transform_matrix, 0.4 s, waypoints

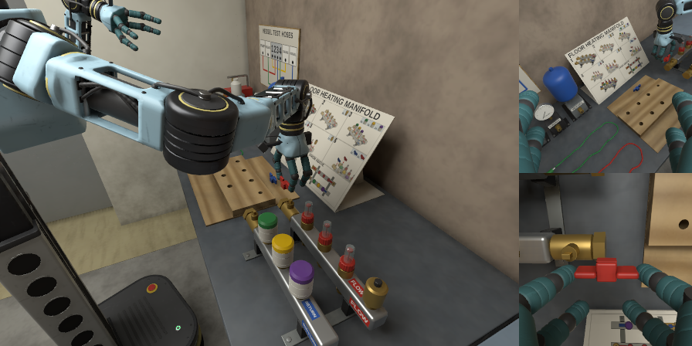R 471 -398 120, -2 -6 -100, 35 93 -6, 50, tips 18 -32 131, 19 34 131, -19 24 130, -19 -23 130. L 398 155 449, 54 -72 -43, -84 -49 -24, 112, tips 19 66 131, 19 -66 131, -19 -66 131, -19 66 131. Base. Camera 24 -773 514, 56 63 -54, 73 -68 -4
right matrix: -0.936 0.351 -0.020 0.471 0.352 0.934 -0.060 -0.398 -0.002 -0.063 -0.998 0.120; gripper: 0.050; thumb: 0.018 -0.032 0.131; index: 0.019 0.034 0.131; middle: -0.019 0.024 0.130; ring: -0.019 -0.023 0.130
left matrix: 0.043 -0.839 0.543 0.398 -0.493 -0.490 -0.719 0.155 0.869 -0.237 -0.435 0.449; gripper: 0.112; thumb: 0.019 0.066 0.131; index: 0.019 -0.066 0.131; middle: -0.019 -0.066 0.131; ring: -0.019 0.066 0.131
base: 0.000 0.000 0.000

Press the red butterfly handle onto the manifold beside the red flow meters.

right matrix: -0.936 0.351 -0.028 0.452 0.352 0.934 -0.062 -0.436 0.005 -0.068 -0.998 0.119; gripper: 0.035; thumb: 0.018 -0.026 0.130; index: 0.019 0.023 0.130; middle: -0.019 0.023 0.130
left matrix: 0.043 -0.838 0.544 0.398 -0.494 -0.491 -0.718 0.155 0.868 -0.238 -0.435 0.449
